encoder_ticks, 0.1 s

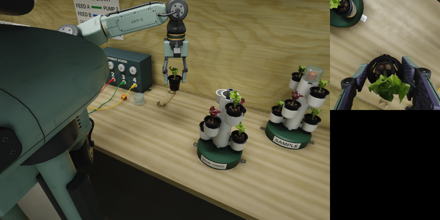R joints -36 116 72 97 -119 -103 -88, 662 -147 253, 0 0 -100, -35 94 0, 55. Torso joints 598. Base. Camera -35 -355 606, 77 28 -57, 33 -94 -1
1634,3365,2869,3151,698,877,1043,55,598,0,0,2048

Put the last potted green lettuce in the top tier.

1726,3386,2876,3100,689,866,996,52,598,0,0,2048
